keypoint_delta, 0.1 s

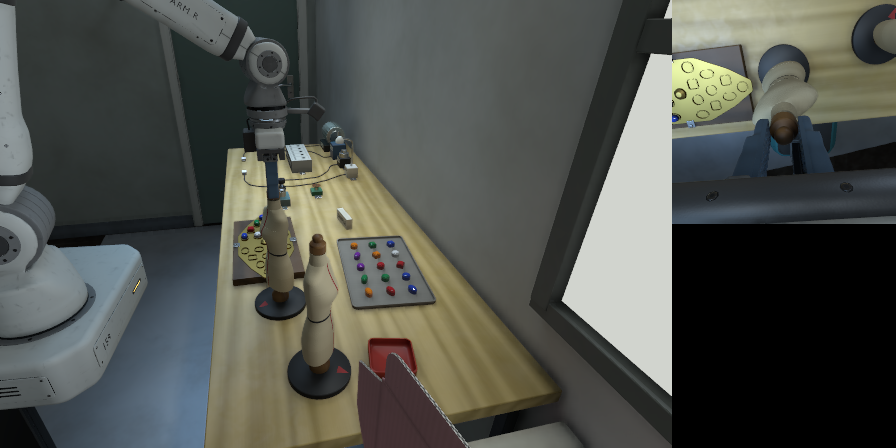R -118 284 679, 0 100 0, 19 0 -98, 24. Base. Camera 562, 1 47 88, 100 -1 0

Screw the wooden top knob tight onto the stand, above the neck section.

R500500499506500491495500509
